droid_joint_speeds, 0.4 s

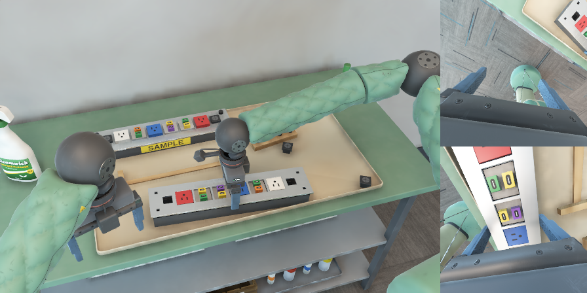R joints 110 32 -107 112 103 -78 8, 685 -32 62, 0 0 -100, 92 -38 0, 100. L joints 119 68 -84 122 -62 111 -119, 544 345 313, 0 0 -100, 0 -100 0, 110. Torso joints 446. Camera 52 432 1004, 59 -40 -70, -55 -83 1

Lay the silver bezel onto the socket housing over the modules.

[-0.03, 0.00, -0.01, 0.01, -0.03, 0.02, 0.01, 0.22, 0.00, 0.00, 0.00, 0.00, 0.00, 0.00, 0.00, 0.00, 0.000]
